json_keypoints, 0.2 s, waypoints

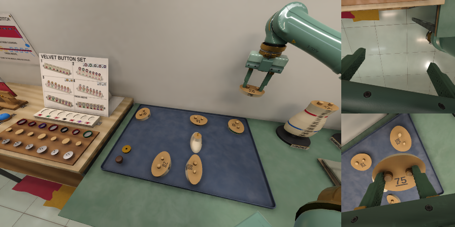R 456 -515 265, 1 1 -100, -79 -61 -1, 49. L 519 387 261, -1 0 -100, -78 -62 1, 110. Base. Camera 169 -32 522, 69 -29 -67, -39 -92 0
{"right": {"points": [454.7, -515.7, 385.5, 482.8, -493.6, 265.9, 428.7, -535.7, 265.1]}, "left": {"points": [519.3, 387.5, 380.6, 467.7, 346.8, 261.0, 569.6, 427.6, 260.3]}, "base": [0.0, 0.0, 0.000]}

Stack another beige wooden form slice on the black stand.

{"right": {"points": [453.4, -517.0, 385.5, 477.8, -497.6, 265.9, 431.5, -533.7, 265.0]}, "left": {"points": [518.2, 386.3, 381.6, 466.7, 345.9, 261.8, 568.6, 426.7, 261.4]}, "base": [-11.1, -16.5, -0.093]}
